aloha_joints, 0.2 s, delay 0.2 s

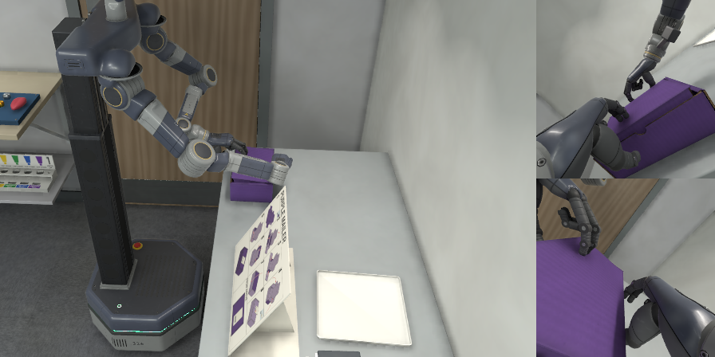R joints 21 56 -87 36 139 -56 -104, 568 -18 863, 5 42 -90, 10 90 43, 54, tips 15 12 124, 24 81 126, 6 81 125, -10 40 67, -21 39 60. L joints 31 42 -131 101 -35 -91 109, 405 30 887, 51 0 -86, -86 -1 -51, 63, tips 15 -9 124, 24 -86 125, 6 -88 125, -10 -40 66, -21 -39 59. Torso joints 674. Base. Camera 498 -1583 2001, 2 80 -60, 100 1 4
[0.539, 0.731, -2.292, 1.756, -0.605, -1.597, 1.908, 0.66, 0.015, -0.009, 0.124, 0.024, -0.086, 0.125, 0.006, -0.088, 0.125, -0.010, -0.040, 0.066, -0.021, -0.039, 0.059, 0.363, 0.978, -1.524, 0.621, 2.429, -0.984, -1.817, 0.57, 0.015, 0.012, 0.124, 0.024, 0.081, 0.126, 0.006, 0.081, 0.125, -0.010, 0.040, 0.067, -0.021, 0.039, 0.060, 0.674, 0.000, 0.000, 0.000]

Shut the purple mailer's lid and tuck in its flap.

[0.541, 0.722, -2.299, 1.745, -0.605, -1.591, 1.913, 0.58, 0.015, -0.009, 0.125, 0.023, -0.082, 0.125, 0.006, -0.079, 0.125, -0.010, -0.041, 0.065, -0.021, -0.039, 0.059, 0.363, 0.978, -1.523, 0.620, 2.430, -0.984, -1.817, 0.57, 0.015, 0.012, 0.124, 0.024, 0.081, 0.126, 0.006, 0.081, 0.125, -0.009, 0.040, 0.067, -0.021, 0.039, 0.060, 0.674, 0.000, 0.000, 0.000]
